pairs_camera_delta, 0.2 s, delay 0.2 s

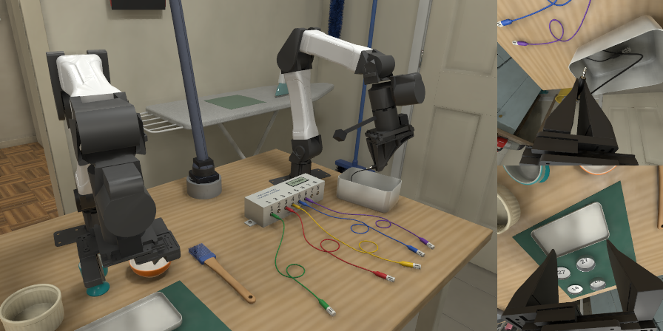R -190 158 593, 2 90 43, 89 -22 41, 75. L 331 3 954, 28 93 25, -13 -22 97, 7. Camera 494, 0 -92 -39

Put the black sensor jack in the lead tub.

R: position x=+0 y=+0 z=+0 | L: position x=-7 y=+32 z=+39 rotation rx=+4.8 ry=+12.3 rz=+7.7 grip=-7
